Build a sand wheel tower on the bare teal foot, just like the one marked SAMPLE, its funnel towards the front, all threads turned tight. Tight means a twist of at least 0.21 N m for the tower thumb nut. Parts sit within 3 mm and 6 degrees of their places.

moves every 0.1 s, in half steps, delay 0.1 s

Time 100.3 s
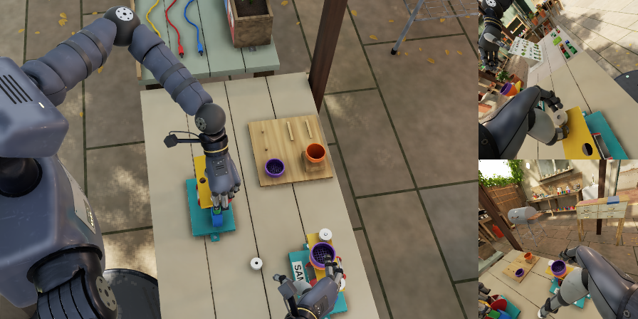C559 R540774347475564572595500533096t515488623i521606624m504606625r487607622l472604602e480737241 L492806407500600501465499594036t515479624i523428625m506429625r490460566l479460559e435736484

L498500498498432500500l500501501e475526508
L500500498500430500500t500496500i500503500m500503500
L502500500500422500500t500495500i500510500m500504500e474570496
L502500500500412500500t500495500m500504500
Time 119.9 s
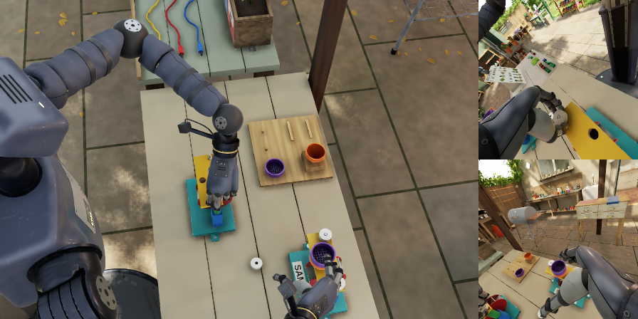C559 R540774347475564572595500533096t515488623i521606624m504606625r487607622l472604602e480737241 L492806407500600500522500598022t516472624i524436625m505435625r490458556l478458551e439741479

L498500498500612500500
L498500498502612500500
L498500498502612500500e561492426
L498500498502612500500t498481494e555482429
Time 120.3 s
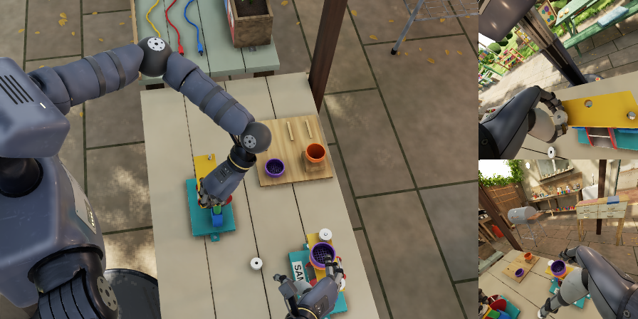C559 R540774347475564572595500533096t515488623i521606624m504606625r487607622l472604602e480737241 L492806407501600499587500550022t516472624i524436625m505435625r490457556l478458551e454741465

L496500497502612500500t498487496i499506498m501505498
L496500497502612500500t499496499i500502499m500502499e538480443
L498500500502590500500t500501500i500499500m500499500
L498500500502512500500t500502500i500498500m499497500
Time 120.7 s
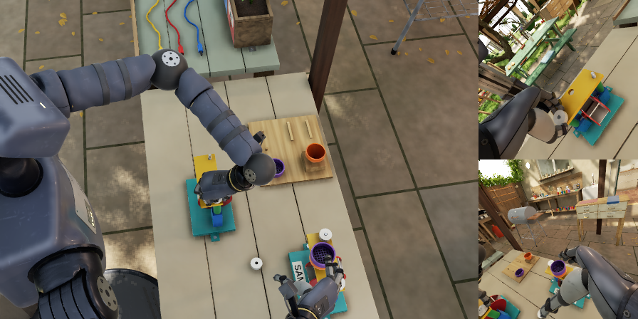C559 R540775347475564572595500533096t515488623i521606624m504606625r487607622l472604602e480737241 L492806407500600499596500472024t516473624i524435625m506435625r490457556l478458551e464737452

L496500499502434500500t499503500i500497500m500496500
L498502500500396500500t499503500i500496500m500496500e471518544
L500502502500390500500t500502500
L500500502500390500500t501501500
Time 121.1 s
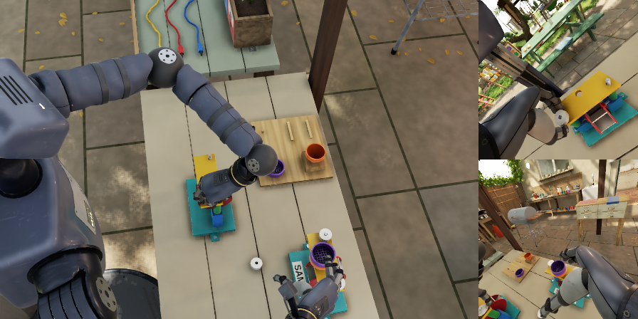C559 R540774347475564572595500533096t515488623i521606624m504606625r487607622l472604602e479737241 L492806407500600500598500518032t515477624i524431625m505430625r490457556l478458551e462739455

L500500500500388500500t500501500r500501501l500501501e441512572
L500498500500388500500i499499500m500499500r500501502
L500498502500390500500m501499500r500502506l500501504
L500500502500390500500r500501504l501501503e426496566
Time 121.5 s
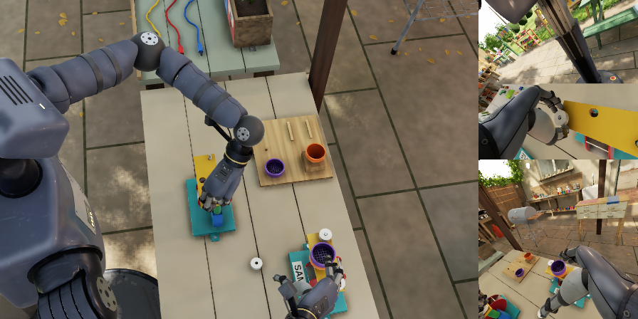C559 R540774347475564572595500533096t515488623i521606624m504606625r487607622l472604602e480737241 L492806406500600500553500585034t516478624i524429625m505429625r490458557l478459552e450742470

L500500502500392498500l500500504
L500500500500400498500i500499500r500500502l501501504
L500500500500410498500l501501504
L500498500498420498500r500500502e468476524
